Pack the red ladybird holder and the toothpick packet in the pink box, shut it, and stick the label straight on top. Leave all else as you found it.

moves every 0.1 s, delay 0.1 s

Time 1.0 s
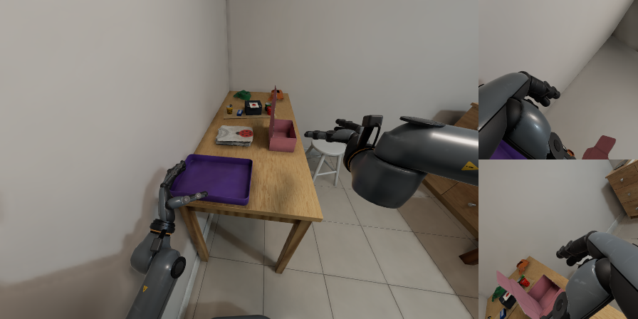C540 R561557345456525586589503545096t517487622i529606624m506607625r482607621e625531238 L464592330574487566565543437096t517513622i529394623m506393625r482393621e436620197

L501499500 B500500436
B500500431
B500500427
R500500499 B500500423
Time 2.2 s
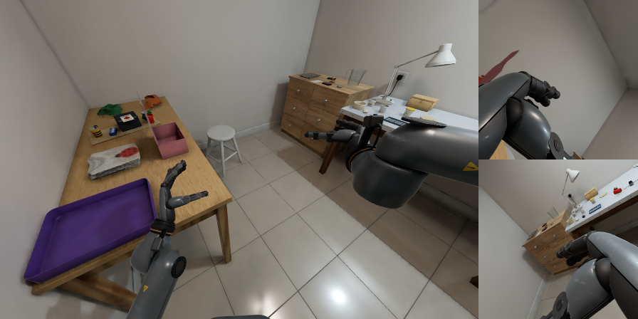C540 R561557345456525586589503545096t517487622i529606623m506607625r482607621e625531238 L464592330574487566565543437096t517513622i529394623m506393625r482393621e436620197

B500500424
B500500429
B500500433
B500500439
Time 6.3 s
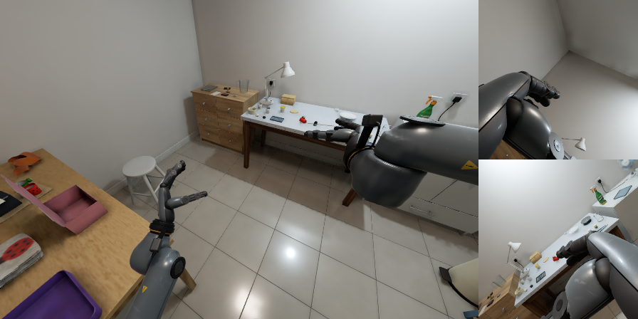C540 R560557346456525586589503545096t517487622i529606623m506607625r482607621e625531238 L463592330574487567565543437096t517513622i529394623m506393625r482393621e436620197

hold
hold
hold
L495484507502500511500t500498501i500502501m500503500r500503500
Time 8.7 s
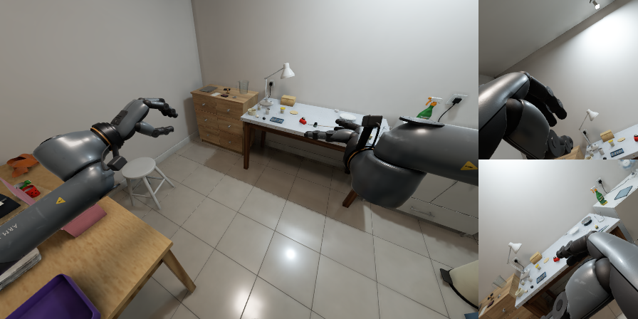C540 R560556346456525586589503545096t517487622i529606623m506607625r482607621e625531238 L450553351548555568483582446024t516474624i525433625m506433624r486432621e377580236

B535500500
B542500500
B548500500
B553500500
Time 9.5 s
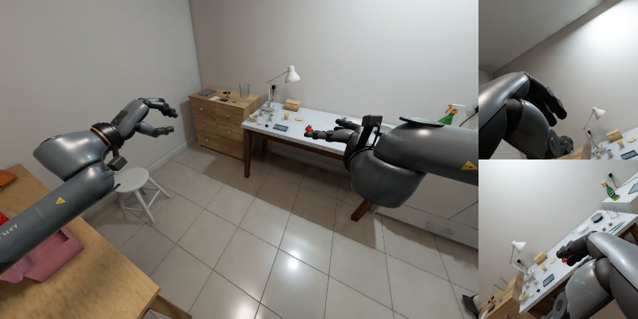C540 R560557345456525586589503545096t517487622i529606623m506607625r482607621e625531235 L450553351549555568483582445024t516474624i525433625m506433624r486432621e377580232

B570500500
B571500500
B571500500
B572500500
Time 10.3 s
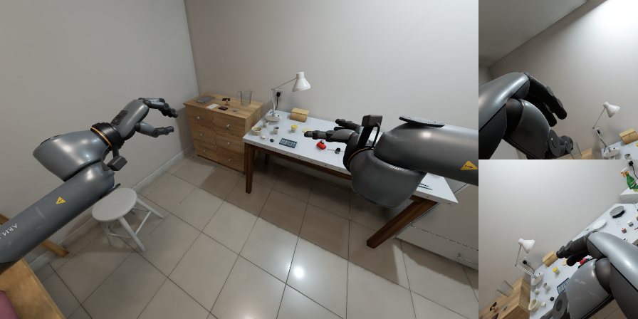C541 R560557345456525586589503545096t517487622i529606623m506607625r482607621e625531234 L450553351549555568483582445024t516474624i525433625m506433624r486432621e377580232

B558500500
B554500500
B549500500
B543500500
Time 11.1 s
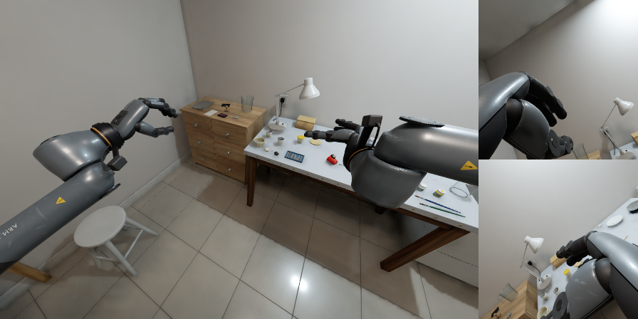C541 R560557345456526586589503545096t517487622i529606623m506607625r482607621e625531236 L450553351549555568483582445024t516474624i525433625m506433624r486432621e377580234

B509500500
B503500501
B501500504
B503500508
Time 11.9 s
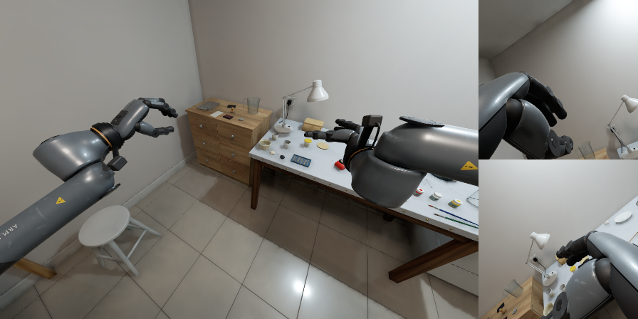C540 R560557345456525586589503545096t517487622i529606623m506607625r482607621e625531236 L450553351548555568483582445024t516474624i525433625m506433624r486432621e377580236

B515501530
L499500499 B518501535
R499500500 B520501538
B522501541
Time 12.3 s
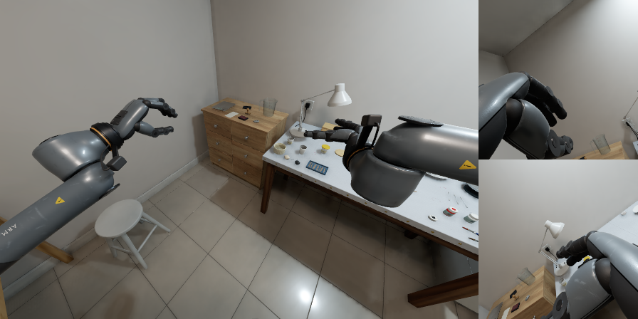C540 R560557346456525586589503545096t517487622i529606623m506607625r482607621e625531236 L450553351549555568483582446024t516474624i525433625m506433624r486432621e377580237

B523501545
B525501549
L499499499 B527502553
R499500500 B529502557
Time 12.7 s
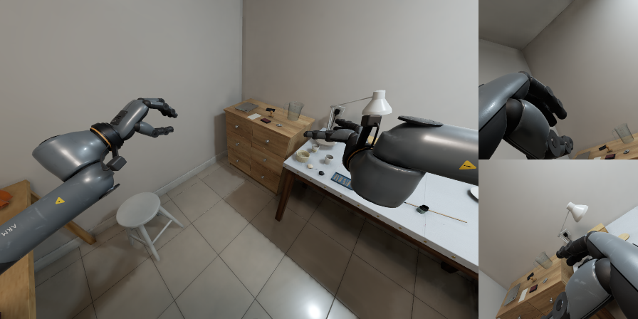C540 R560557346456525586589503545096t517487622i529606623m506607625r482607621e625531235 L450553351549555568483582445024t516474624i525433625m506433624r486432621e378580237

B530502559
B532502560
B534502564
B536502568
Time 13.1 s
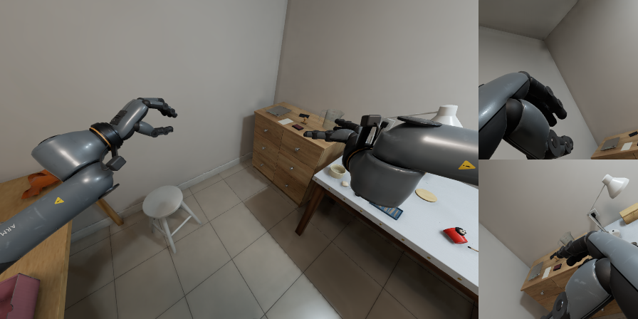C540 R560557346456525586589503545096t517487622i529606623m506607625r482607621e625530234 L450553350549555568483582445024t516474624i525433625m506433624r486432621e378580236

B537503572
R498500501 L498501500 B537503574
B538503576
B539503575
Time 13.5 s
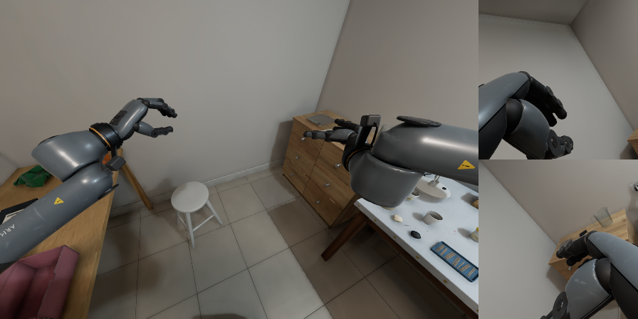C541 R560557346456525586589503545096t517487622i529606623m506607625r482607621e625530233 L450553350549555568483582445024t516474624i525433625m506433624r486432621e378580236

B541503578
B542504581
B543504583
B543504583
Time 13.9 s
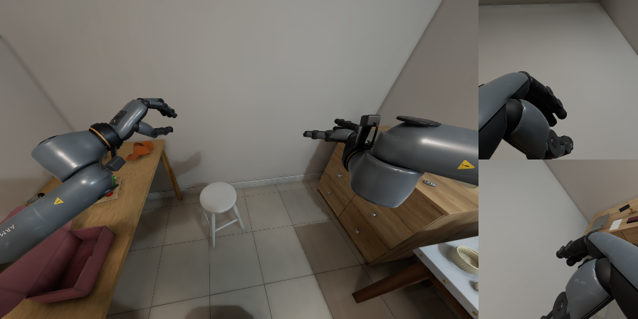C540 R560557346456525586589503545096t517487622i529606623m506607625r482607621e625530232 L450553350548555568483582445024t516474624i525433625m506433624r486432621e377580237

B543504581
B543504583
B544504585
B544504585
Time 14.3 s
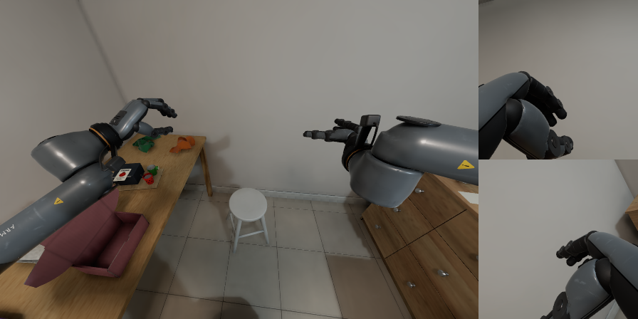C540 R560557346456525586589503545096t517487622i529606623m506607625r482607621e625530232 L450553350549555568483582445024t516474624i525433625m506433624r486432621e378580237

B544504585
B544505586
B543505585
B543505583
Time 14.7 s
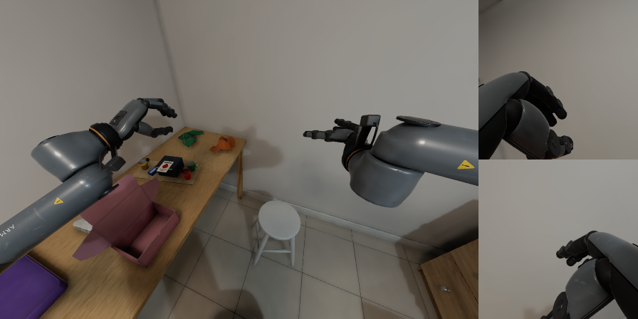C540 R560557346456525586589503545096t517487622i529606623m506607625r482607621e625530232 L450553350548555568483582445024t516474624i525433625m506433624r486432621e378580237

B543504579
B543504579
B541504579
B540504578
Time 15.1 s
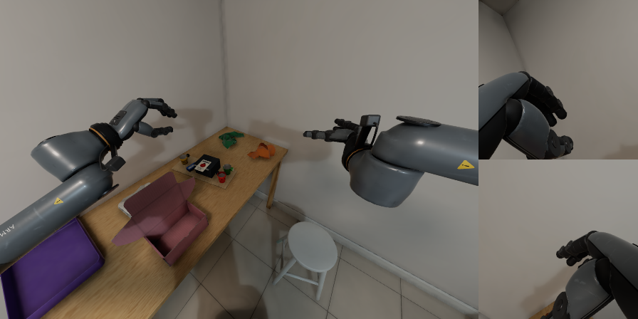C540 R560557346456525586589503545096t517487622i529606623m506607625r482607621e625530232 L450553350549555568483582445024t516474624i525433625m506433624r486432621e378580237

B540504575
B539504572
B538504569
B537503566
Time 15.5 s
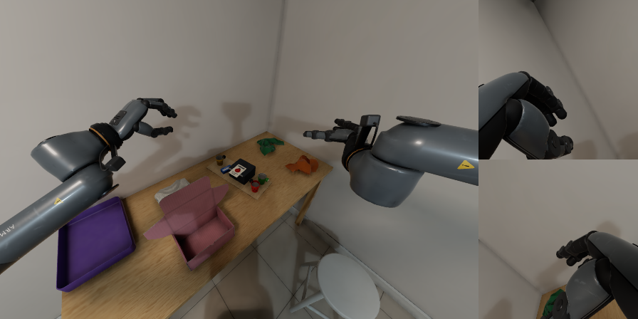C540 R560557346456525586589503545096t517487622i529606623m506607625r482607621e625530233 L450553350549555568483582445024t516474624i525433625m506433624r486432621e378580236

L500500500 B535503562
B533503560
B532503559
B531502554
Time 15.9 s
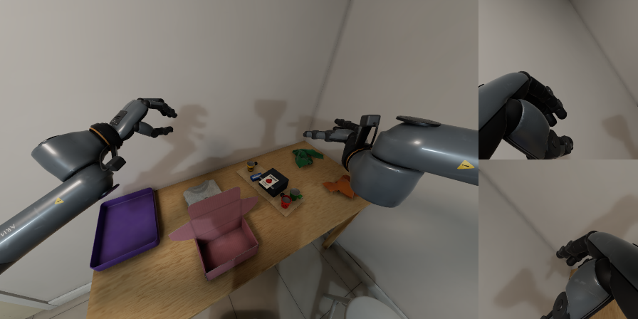C540 R560557346456525586589503545096t517487622i529606623m506607625r482607621e625530234 L450553350549555568483582445024t516474624i525433625m506433624r486432621e378580236

B529502549
B527502546
R501499499 L501499499 B526502544
B524501539
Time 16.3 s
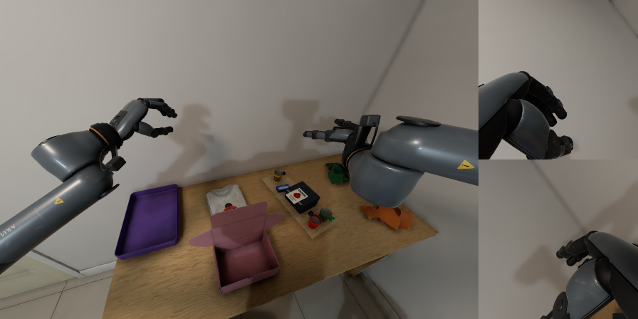C541 R560557346456525586589503545096t517487622i529606623m506607625r482607621e625530235 L450553350549555568483582445024t516474624i525433625m506433624r486432621e377580236

B522501535
R501500499 B520501533
B518501531
B516501528
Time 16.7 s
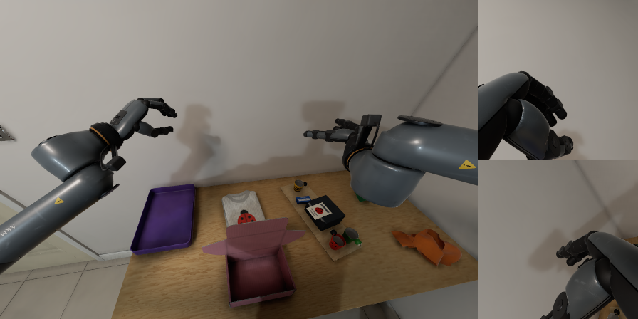C540 R560557346456525586589503545096t517487622i529606623m506607625r482607621e625530236 L450553350549555568483582445024t516474624i525433625m506433624r486432621e377580236

B514500524
L501500500 B512500520
B509500517
R501500499 B507500515
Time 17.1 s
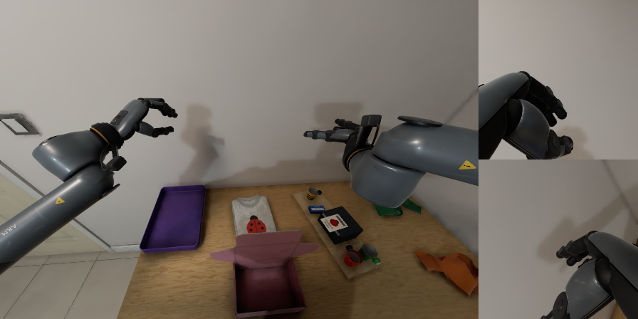C540 R560557346456525586589503545096t517487622i529606623m506607625r482607621e625531237 L450553351549555568483582445024t516474624i525433625m506433624r486432621e378580236

B505500512
B503500508
hold
hold
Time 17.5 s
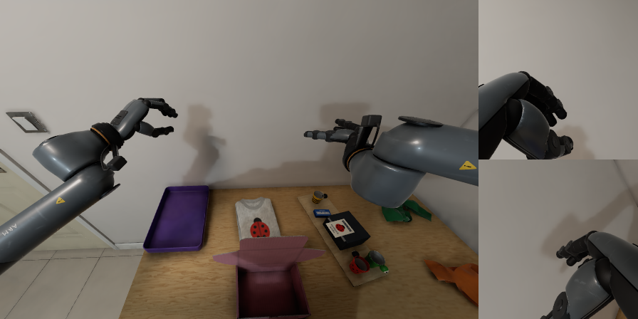C540 R560557346456525586589503545096t517487622i529606623m506607625r482607621e625531238 L450553351549555568483582445024t516474624i525433625m506433624r486432621e377580236

B500500500
R501501500500500501500
R504504501498501505500
R510509501496502513500
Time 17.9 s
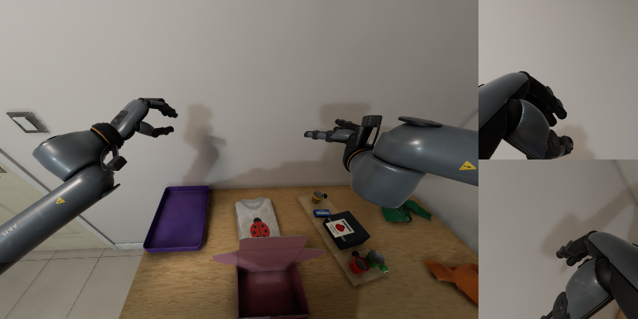C540 R561557346456525586589504545096t517487622i529606623m506607625r482607621e625531238 L450553351549555568483582445024t516474624i525433625m506433624r486432621e377580236

R517515501494504523500
R522520501493506532500
R525524501492508542500e508527479
R526525501492510552500e507536477
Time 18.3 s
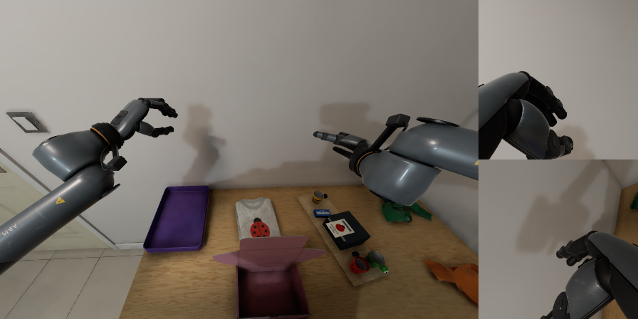C540 R568564346454515588583543536096t517487622i529606623m506607625r482607621e626535233 L450553351549555568483582445024t516474624i525433625m506433624r486432621e377580236

R526525501493512561500
R526524501495514568500
R527522503497517575500
R529522505499520581500
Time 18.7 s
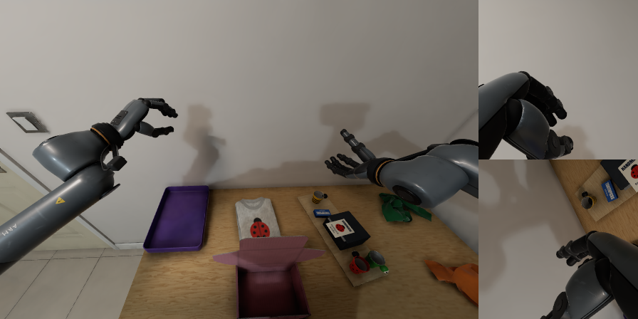C540 R580574347473486595515597518096t517487622i529606623m506607625r482607621e628552223 L450553351549555568483582445024t516474624i525433625m506433624r486432621e377580236

R532524506501523584500e487558482
R535529507501525584500e483557485
R536537507502525583500e478556489
R533547507502526580500e474554493
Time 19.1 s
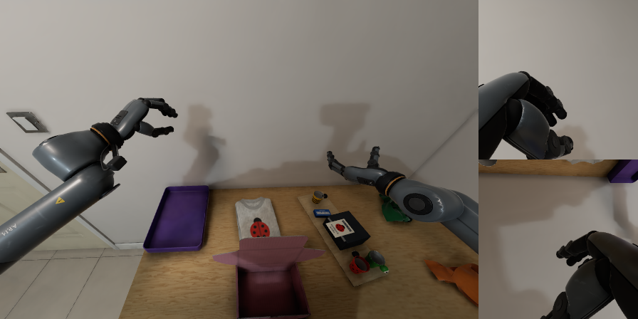C540 R597585350532489594418547533096t517487622i529606623m506607625r482607621e624576214 L450553351549555568483582445024t516474624i525433625m506433624r486432621e377580236

R527556505501526576500e471551497
R517562503501525569500e469546500
R509566501499524561500
R499563499498521552500
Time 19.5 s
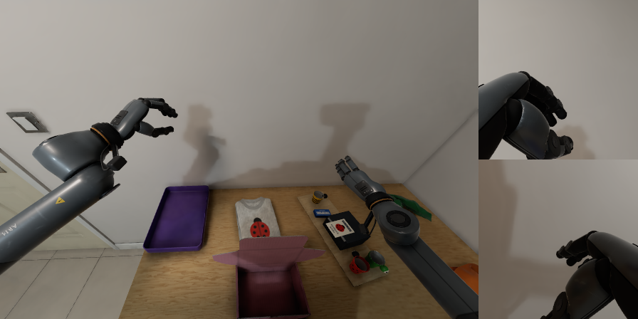C540 R608612352551540576439455565096t517487622i529606623m506607625r482607621e612598213 L450553351549555568483582445024t516474624i525433625m506433624r486432621e377580236

R493557498497518542500e476525504
R489547498497515532500e483517505
R490533498498510522500e488511503
R494518498499505512500e493506502
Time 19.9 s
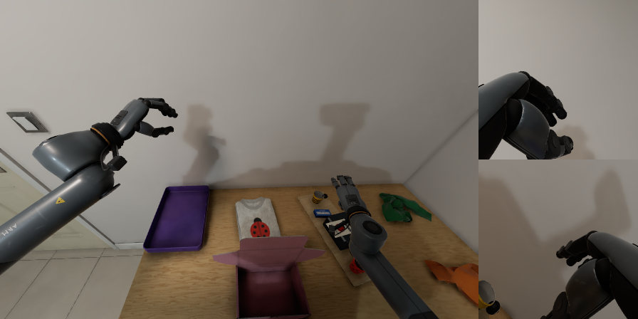C540 R604636351536570562491437577096t517487622i529606623m506607625r482607621e601610215 L450553351549555568483582445024t516474624i525433625m506433624r486432621e377580236

R498507499499502504500e498502501
Re500500501
hold
R500499500500500500500
hold
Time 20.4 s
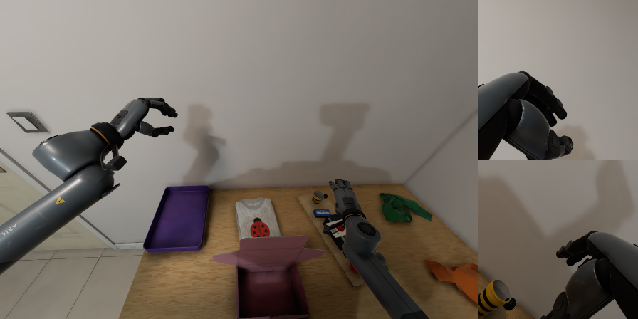C540 R603640350533573560498437578096t517487622i529606623m506607625r482607621e599611215 L450553351549555568483582445024t516474624i525433625m506433624r486432621e377580236

Rr500499500
Rr502480501
Rr504448488
Rr505437459
Rr503457448
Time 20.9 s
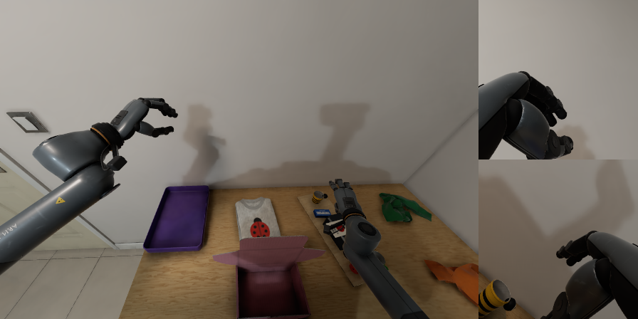C540 R603640350533573560498437578096t517487622i529606623m506607625r485570617e599611215 L450553351549555568483582445024t516474624i525433625m506433624r486432621e377580236

Rr501484459
hold
Rr500500494
R499501501499500500500t500502501i500498501m500497500
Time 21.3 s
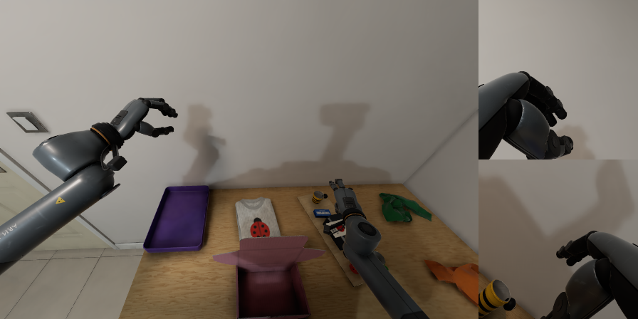C540 R603640350533573560498437578096t517487622i529606623m506607625r487540568e599611215 L450553351549555568483582445024t516474624i525433625m506433624r486432621e377580236

R492511506491500500500t500508502i499492501m500492500
R485523511482501499500t500511502i499489501m500488500
R483532514476501499500t500510501i499488500m500488500
R484536513473501500500t500512500i499489500m500488500
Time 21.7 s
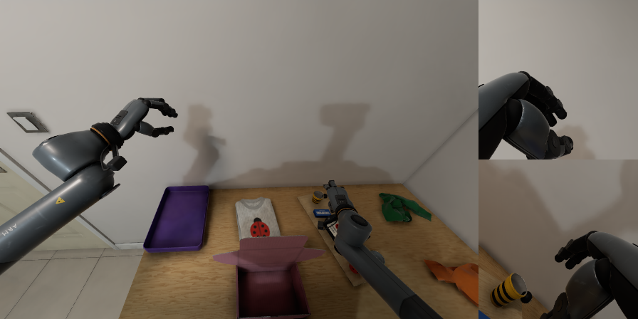C540 R598647353534582546498452588084t517496624i528596625m506597625r487540567e606607223 L450553351549555568483582445024t516474624i525433625m506433624r486432621e377580236

R488534506471501500500t500510500i499488500m500488500
R492529498472502500500t500510500i499495500m500489500
R496526496478502501500t500504500i500495500m500495500
R499523497485501501500t500503500i500496500m500496500
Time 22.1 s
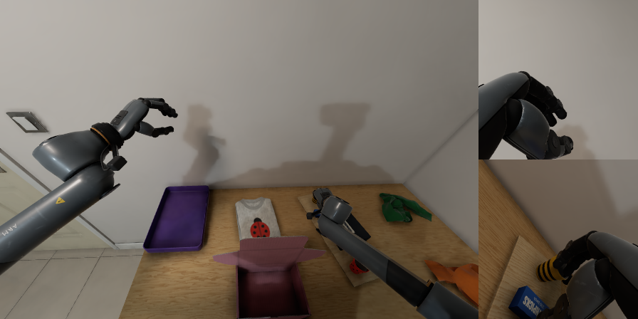C540 R594661353535593509500490600060t517508624i527585625m506583625r487540567e612601242 L450553351548555568483582445024t516474624i525433625m506433624r486432621e377580236

R500514498t500503500
R500504500498500500500
Rt500501500
Rt500506499i500496499m500496499r500500498
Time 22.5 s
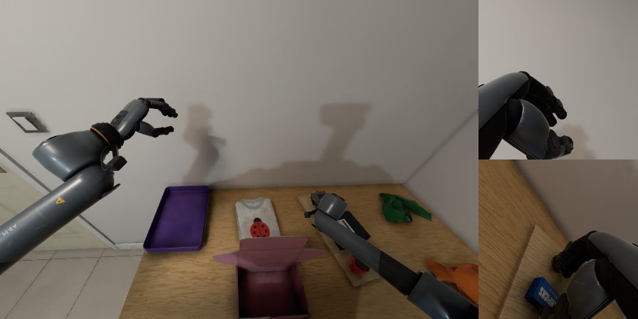C540 R594667353535594500500500600054t517511624i527581625m506581625r487540567e610602247 L450553351549555568483582445024t516474624i525433625m506433624r486432621e377580236

Rt500504500i500497500m500497500r500499500
Rt500504500i500495500m500495500r500500501
Rt500504500i500496500m500496500r500500501
Rt499504500i500495500m500495500
